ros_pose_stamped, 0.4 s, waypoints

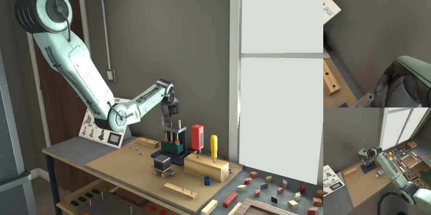R 733 211 199, 12 10 -99, 84 52 15, 0, tips 22 42 128, 25 66 131, 8 53 79, -14 51 70. Base. Camera -233 -786 641, 66 71 -26, 72 -69 -6
pose: {position: {x: 0.7329, y: 0.2114, z: 0.1992}, orientation: {x: 0.485, y: 0.871, z: 0.073, w: 0.026}}
gripper: {position: 0.0000}
thumb: {thumb_x: 0.0223, thumb_y: 0.0422, thumb_z: 0.1284}
index: {index_x: 0.0251, index_y: 0.0658, index_z: 0.1312}
middle: {middle_x: 0.0084, middle_y: 0.0531, middle_z: 0.0793}
ring: {ring_x: -0.0135, ring_y: 0.0508, ring_z: 0.0703}
base: {forward: 0.0000, left: 0.0000, turn_left: 0.000}

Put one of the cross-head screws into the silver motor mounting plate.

pose: {position: {x: 0.7329, y: 0.2102, z: 0.1952}, orientation: {x: 0.486, y: 0.870, z: 0.083, w: 0.022}}
thumb: {thumb_x: 0.0226, thumb_y: 0.0448, thumb_z: 0.1274}
index: {index_x: 0.0256, index_y: 0.0624, index_z: 0.1294}
middle: {middle_x: 0.0084, middle_y: 0.0522, middle_z: 0.0799}
ring: {ring_x: -0.0135, ring_y: 0.0509, ring_z: 0.0703}
